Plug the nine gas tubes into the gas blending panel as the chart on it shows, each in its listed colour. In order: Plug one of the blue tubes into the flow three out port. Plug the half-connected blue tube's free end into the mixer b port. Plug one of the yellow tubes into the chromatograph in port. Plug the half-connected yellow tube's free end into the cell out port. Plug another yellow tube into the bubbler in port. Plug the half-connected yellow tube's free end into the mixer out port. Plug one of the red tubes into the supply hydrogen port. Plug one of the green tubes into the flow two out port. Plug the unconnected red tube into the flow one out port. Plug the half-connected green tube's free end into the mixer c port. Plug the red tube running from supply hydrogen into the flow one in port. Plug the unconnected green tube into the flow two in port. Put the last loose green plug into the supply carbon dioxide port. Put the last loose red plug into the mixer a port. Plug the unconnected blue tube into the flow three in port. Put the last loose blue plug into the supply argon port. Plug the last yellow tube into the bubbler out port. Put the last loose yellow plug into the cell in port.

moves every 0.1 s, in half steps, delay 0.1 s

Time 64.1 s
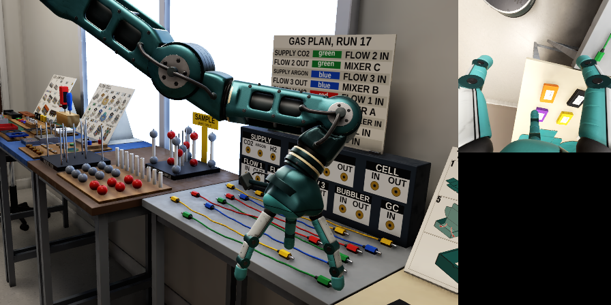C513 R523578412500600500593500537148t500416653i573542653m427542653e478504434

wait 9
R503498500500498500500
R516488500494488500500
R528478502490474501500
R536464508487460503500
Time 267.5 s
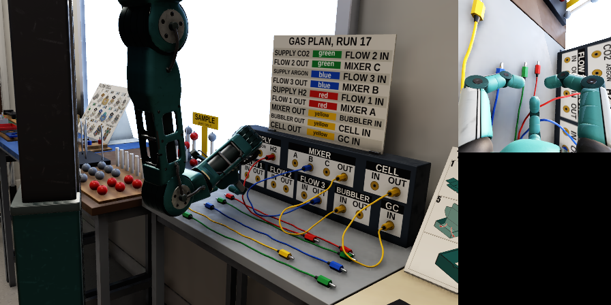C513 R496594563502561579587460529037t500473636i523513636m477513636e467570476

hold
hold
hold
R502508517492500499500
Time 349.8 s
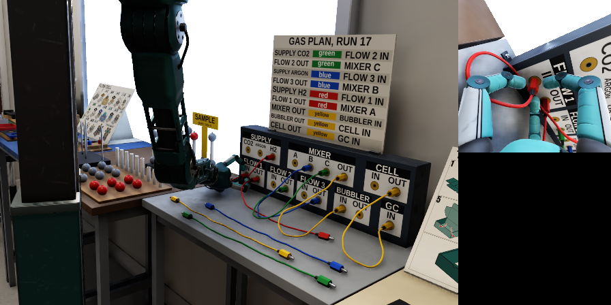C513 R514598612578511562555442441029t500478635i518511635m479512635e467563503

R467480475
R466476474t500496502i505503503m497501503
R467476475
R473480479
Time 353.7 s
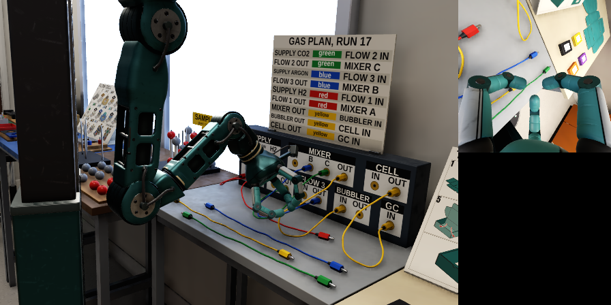C513 R537583478549573452460470414030t500477636i520511636m480512636e452570465

R534538411502522511500
R527542434500512506500
R520542459499504501500
R510528481
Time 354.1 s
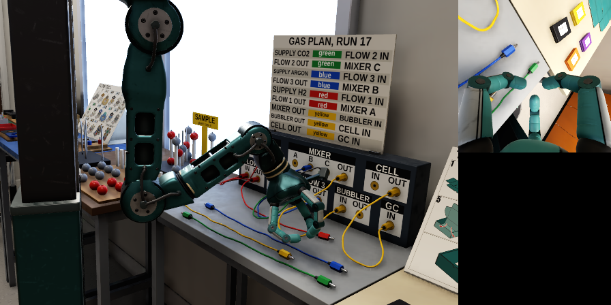C513 R543592461536577447451468419030t500477636i520511636m480512636e454570468

hold
R500500500500500500500
hold
R501502499
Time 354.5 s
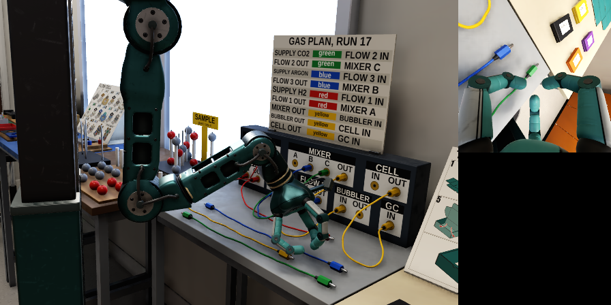C513 R543594460536577447451467419030t500477636i520511636m480512636e454570468

R506512492
R514522482
R518532476
R520538471
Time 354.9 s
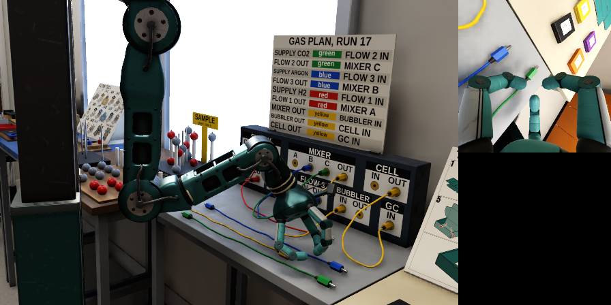C513 R546599456536577447450467420030t500477636i520511636m480512636e454570468

R517538477
R512532481
R508526488
R506518492
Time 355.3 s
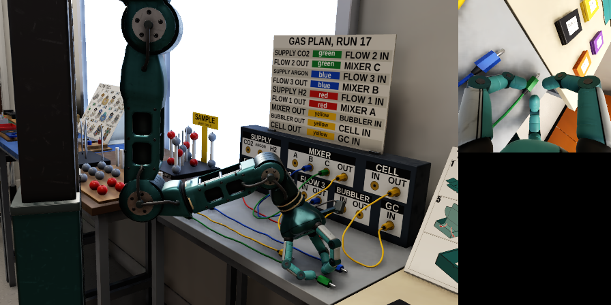C513 R549606452536577447451467419030t500477636i520511636m480512636e455570469

R502510496
hold
hold
R500502500500502500500t500503500i498499500m502499500
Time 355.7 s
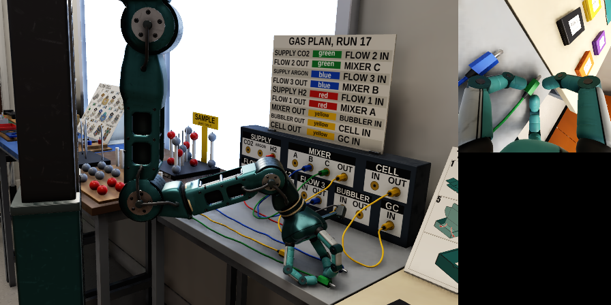C513 R549607451536576447450468419030t500477636i520511636m480512636e455570469

Rt500505500i496498500m504498500
hold
Rt500504500i496498500m504498500
Ri496498500m504498500
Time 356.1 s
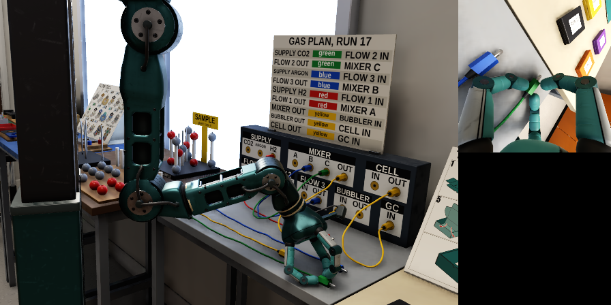C513 R549607451536577447450468420020t500482636i516509636m484509636e455570469

R500500500t500503500i496498500m504498500
Rt500503500i496498500m504498500
Rt500499500i496498500m499500500
Rt500500499i499500500m501499500
